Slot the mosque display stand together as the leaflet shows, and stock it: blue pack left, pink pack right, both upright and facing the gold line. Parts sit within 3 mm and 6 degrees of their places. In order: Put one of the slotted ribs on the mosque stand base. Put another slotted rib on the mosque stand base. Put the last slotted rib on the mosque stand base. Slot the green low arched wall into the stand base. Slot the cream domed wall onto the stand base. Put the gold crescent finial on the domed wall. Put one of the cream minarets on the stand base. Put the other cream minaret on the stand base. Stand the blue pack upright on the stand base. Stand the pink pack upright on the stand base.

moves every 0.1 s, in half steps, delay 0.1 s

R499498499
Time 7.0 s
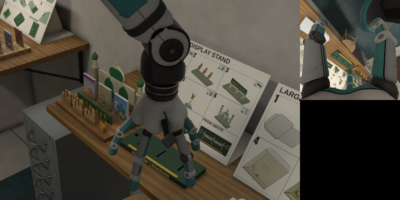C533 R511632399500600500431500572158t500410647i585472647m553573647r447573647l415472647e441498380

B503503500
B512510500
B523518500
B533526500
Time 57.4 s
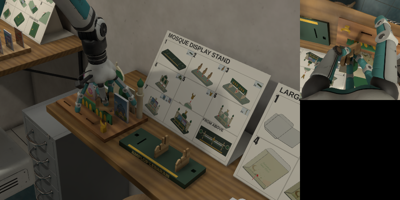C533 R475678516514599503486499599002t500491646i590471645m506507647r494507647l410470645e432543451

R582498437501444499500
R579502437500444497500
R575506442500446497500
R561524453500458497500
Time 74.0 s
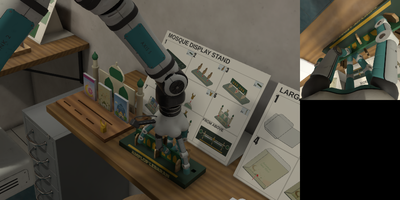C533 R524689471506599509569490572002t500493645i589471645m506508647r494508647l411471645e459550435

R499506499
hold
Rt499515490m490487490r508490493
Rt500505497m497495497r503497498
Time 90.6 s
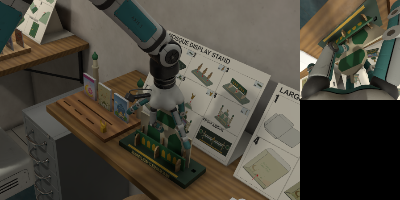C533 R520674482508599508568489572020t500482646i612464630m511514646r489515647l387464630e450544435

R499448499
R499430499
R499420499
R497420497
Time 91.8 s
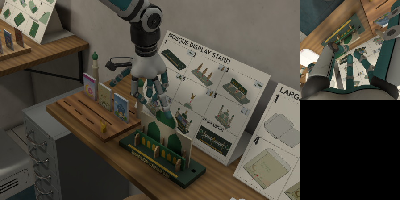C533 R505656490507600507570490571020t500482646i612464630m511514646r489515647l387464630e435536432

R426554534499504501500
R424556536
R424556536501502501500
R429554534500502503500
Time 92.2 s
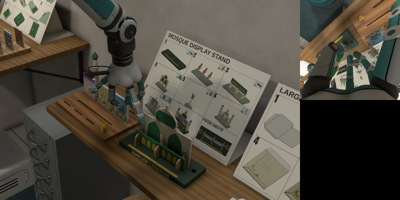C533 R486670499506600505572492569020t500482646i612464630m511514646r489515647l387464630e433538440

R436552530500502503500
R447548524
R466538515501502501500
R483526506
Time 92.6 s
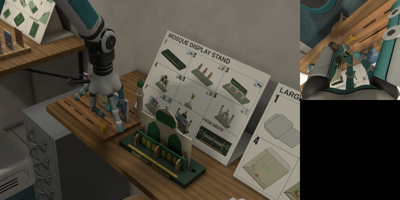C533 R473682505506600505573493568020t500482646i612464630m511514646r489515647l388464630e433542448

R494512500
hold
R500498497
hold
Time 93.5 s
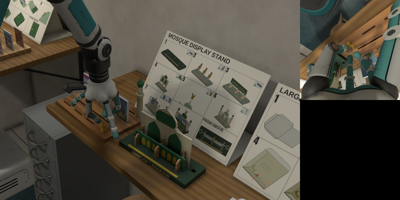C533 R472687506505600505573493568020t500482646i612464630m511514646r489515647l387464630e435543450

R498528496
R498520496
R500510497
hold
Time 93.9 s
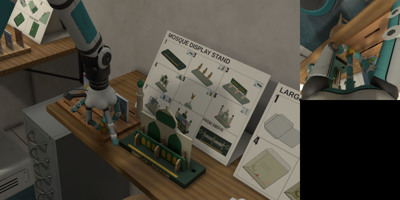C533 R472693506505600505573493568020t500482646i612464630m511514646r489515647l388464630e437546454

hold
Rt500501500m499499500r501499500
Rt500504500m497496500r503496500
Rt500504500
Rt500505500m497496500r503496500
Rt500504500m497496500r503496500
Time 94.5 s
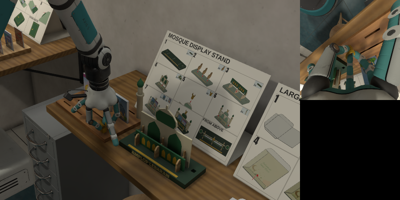C533 R472693506505600505573493568013t500486646i612464630m508511647r491512647l387464630e437547454

Rt500504500m497496500r503496500
Rt500505500m496495499r504495499
Rt500499500m495494501r505494501
Rt500501499m495494501r505494501
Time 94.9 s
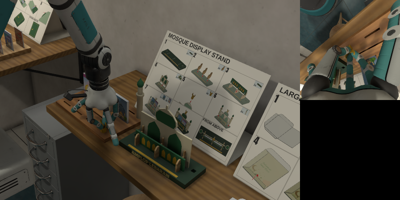C533 R472693506505600505573493568006t500490647i612464630m507509648r493509648l387464630e437546454

Rt500504497i499500501m497497496r504497496
Rt500509496i495501504m495496493r505496493l503501503
Rt500510495i494502505m494494492r506494492l507502506
Ri494502505m494494494r506494494l508502506
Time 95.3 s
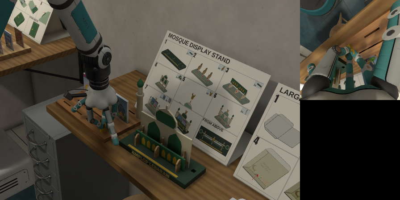C533 R472693506505600505573493568002t500491646i609464632m506507647r494507647l389464631e437546454

Ri494502505l507502505
Ri494502505l506502505
Ri494502504l506502504
Rt500508496i494502504l506502504
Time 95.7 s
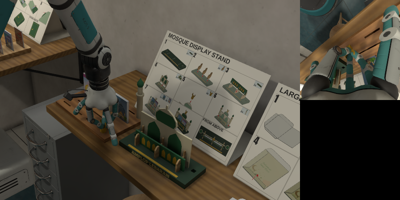C533 R472693506505600505573493568002t500491646i602466638m506507647r494507647l397467638e437546454

R499498499i494502504
R499486499i493502504l505502503
R501470496i494502503l505502503
R508456491l505502503
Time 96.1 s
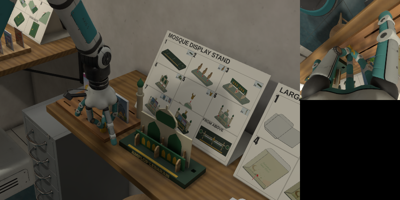C533 R472691506505600505573493568002t500492646i595469643m506507647r494507647l404469642e436545452

R518448484i496502502
R538444469500498500500i497501502l502501501
R553440456
R561436451500498500500l501500500
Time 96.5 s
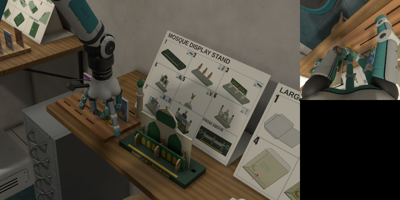C533 R478680501505600505573493568002t500492646i590471645m506507647r494507647l408470644e434540443

R565434449l502500500
R567432448499498499500
R567432448499496499500l502500501
R567434450
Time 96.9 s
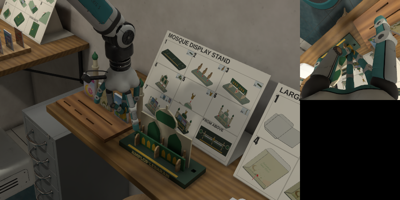C533 R492665491505600506571492570002t500492646i589471645m506507647r494507647l410471645e433535432

R570434453500498500500
R576436462500498500500
R576440470499498499500
R570454487499498499500
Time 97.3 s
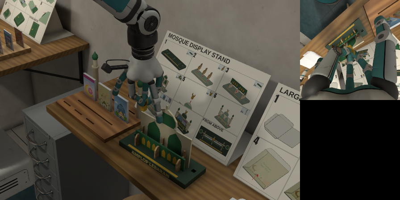C533 R508651482505600506570492571002t500492646i589471645m506507647r494507647l411471645e435535428

R562470502
R543490505500498500500
R523504502
R508506500
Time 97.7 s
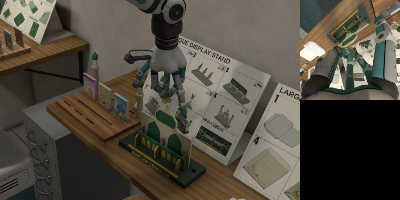C533 R520646482505600506569493572002t500492646i589471645m506507647r494507647l411471645e440537430

hold
hold
hold
R499500499
R499504499
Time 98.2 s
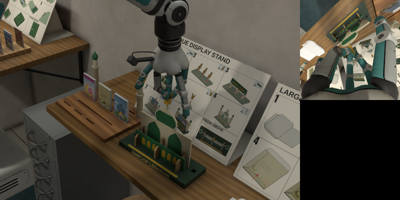C533 R520647482505600506569492572002t500492646i589471645m506507647r494507647l411471645e441538430

R500506497
R500504497
R499504499
R499504499
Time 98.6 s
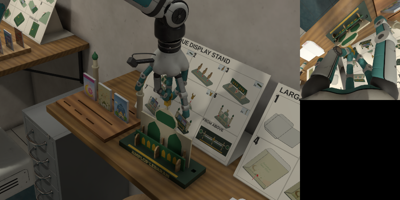C533 R521648482505600506569492572002t500492646i589471645m506507647r494507647l411471645e441538430

R500504497
R500504497
R499504499
hold
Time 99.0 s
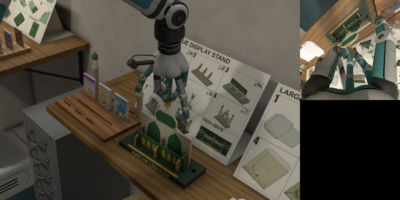C533 R521649482505600506569492572002t500492646i589471645m506507647r494507647l411471645e442538430

hold
hold
R500500497
R501502496
R501506496501500501500
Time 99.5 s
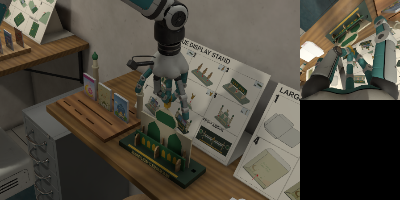C533 R521650482505600506569492572002t500492646i589471645m506507647r494507647l411471645e442538431

R500508497
R499506499500500500500
R499504499
hold
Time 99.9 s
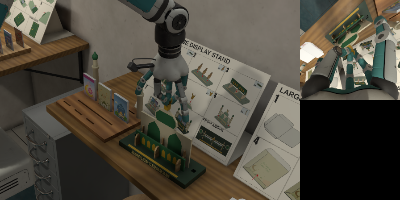C533 R521652482504600506569493572002t500492646i589471645m506507647r494507647l411471645e443539431

Rt500506497m495494496r505494496
Rt500502499m498498499r502498499
Rt500499500m500501500r500501500
hold
Rt500499500m501501500r499501500
Rt500499500
Rt500497500m502502500r498502500
Rt500492500i508498496m503505499r497505499l492498496
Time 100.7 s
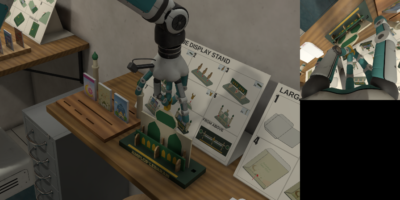C533 R521652482505600506569493572007t500490646i589471645m508509648r493509648l411471645e443539431

Rt500492500i513496492r497505499l487496492
Rt500495500i516495489l487496492
Rt500499500i515495489l487496491
Ri511496491m500501500l490497492
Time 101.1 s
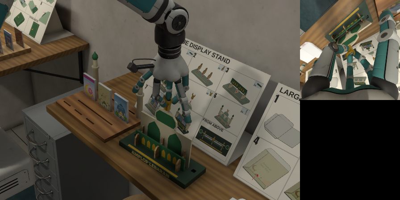C533 R521652482504600506569493572018t500482646i601467639m510513647r490514647l401467639e443539431

Rl491497493
Ri503499497l494498495
Rl496499497
hold
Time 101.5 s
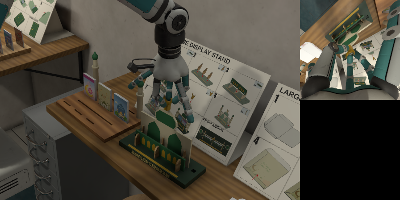C533 R521652482505600506569493572019t500482646i612464630m510514647r489514647l388463630e443539431

hold
R500484497
R499468499
R496454504
R490450516499500501500t500498500m501502500r499501500
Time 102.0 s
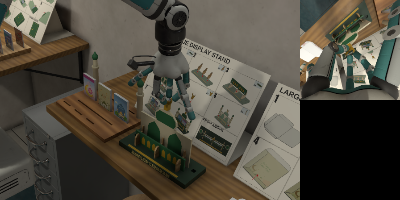C533 R521648482505600506569492572019t500482646i612463630m510514647r489514647l387463629e441537430

R482466539499502501500t500495500m503504500r497504500
R473488560499502501500t500494500m504505500r497505500
R465502580497502503500m503504500
R459504591497504503500
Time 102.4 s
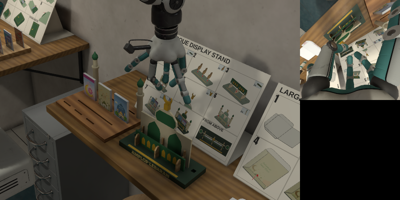C533 R516642493504600505570494572029t500477646i612463630m513518647r487518647l387463629e440538434

R457508594497504503500
R457508594497504503500
R458514593497504503500
R461520587497502503500
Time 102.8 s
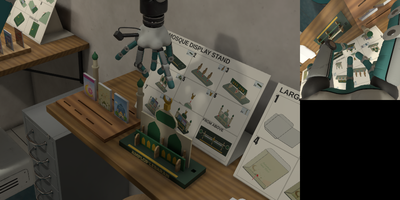C533 R507644514502600501572498569032t500476646i612463630m514519647r486519647l387463629e441544446

R469536567
R480550544501502501500
R490546519501502501500
R497532503
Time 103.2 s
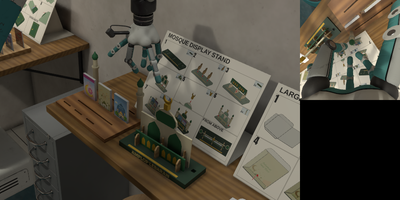C533 R501652527500600500573500568032t500476646i612463630m514519647r486519647l387463629e443549453

R500516497
R500504497
hold
hold
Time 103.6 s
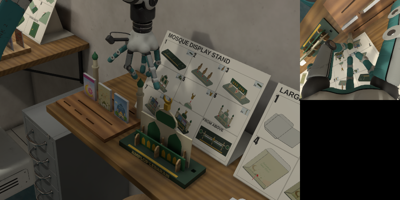C533 R501657528500600500573500568032t500476646i612463630m514519647r486519647l387463629e444550455

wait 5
R501506496
R501518496
R500532497
R500542497
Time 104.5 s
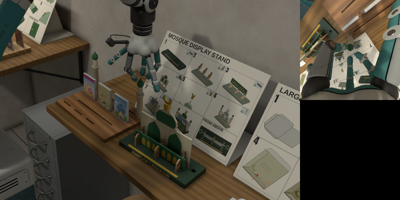C533 R501660528500600500573500568032t500476646i612463630m514519647r486519647l387463629e444551455

R500546497
R500544497
R500534497
R500522497
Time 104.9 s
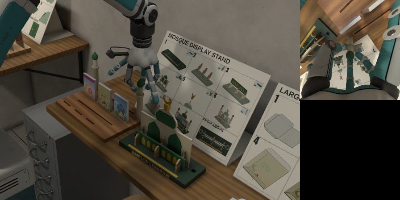C533 R501670528500600500573500568032t500476646i612463630m514519647r486519647l387463629e447555459

R498510496
R500502497
hold
Rt500501500m499498500r501498500
Rt500504500m497496500r503495500
Rt500504500m497496500
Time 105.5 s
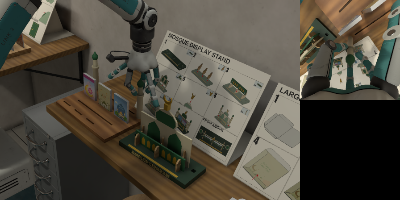C533 R501672528500600500573500568030t500477646i612463630m514519647r487519647l387463629e447555459

Rt500504501m497496500r503495500
Rt500504501m497496500r504495500
Rt500505500m497496500r504495500
Rt500506499m496495499r504495499
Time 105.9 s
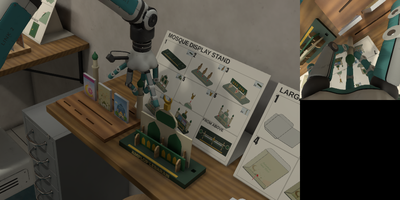C533 R501672528500600500573500568020t500481647i612463630m511515647r490513647l387463629e447555459

Rt500506499m496495499r504495499
Rt500503498m498498498r502497498
Rt500506496i498501502m497495496r504495496l502501502
Rt500510494i494502505m495492495r506492494l505502505
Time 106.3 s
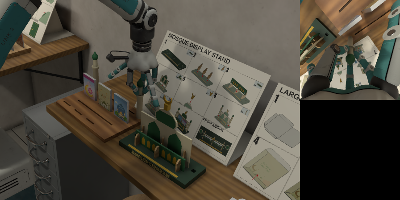C533 R501672528500600500573500568013t500485648i612463630m509512647r492511648l387463629e447555459

Rt500511494m494492495r506492494l507502506
Rt500511494i494502505l507502506
Ri494502505l506502505
Ri494502504l506502505
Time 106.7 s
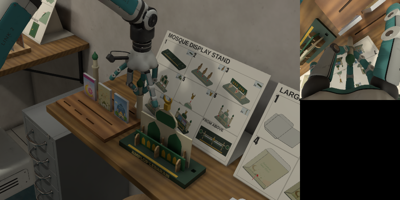C533 R501672528500600500573500568011t500485646i606465634m508511646r493510646l393465635e447555459

Ri494502504
Ri494502504
R500494497i493502504l502501501
R500484497i493502504
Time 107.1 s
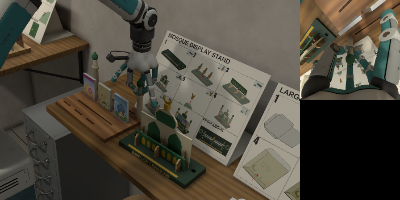C533 R501672528500600500573500568011t500485646i599468640m508511646r493510646l399467639e447555459

R501472496i493502504l502500501
R504460490i494502503l504501502
R512456481
R529458464500498500500l504501502
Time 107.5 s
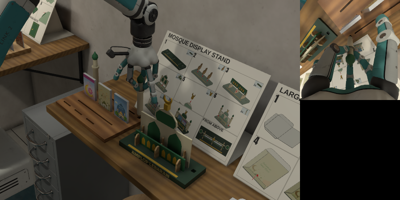C533 R501667527500600500573500568011t500485646i591470644m508511646r493510646l402468641e446553457

R544462445l504502502
R552458434l504502502
R556456427500498500500l504501502
R558456425l504501502
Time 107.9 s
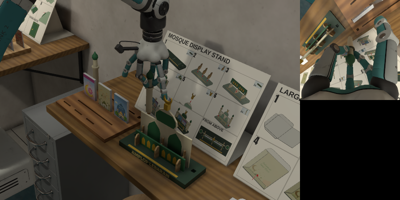C533 R510658517500600500572500569011t500485646i589471645m508511646r493510646l407470643e447549450

R561456425499498501500
R561456425499498501500
R561456425500498500500
R559454427500498500500
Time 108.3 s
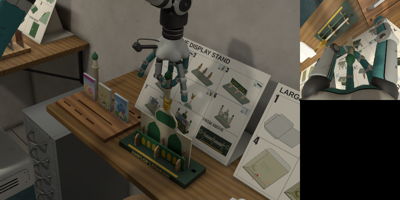C533 R523649501499600500571500570011t500485646i589471645m508511646r493510646l411471645e450546442

R558454425
R555456422499498501500
R552456420
R542458418499498499500
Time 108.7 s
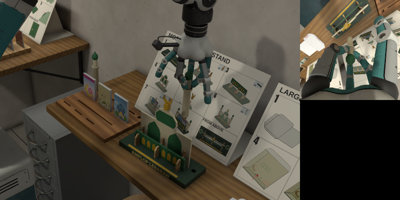C533 R536639484498600500570501571011t500485646i589471645m508511646r493510646l411471645e453545435

R528464419499496499500
R513478429
R502500443
R495532462
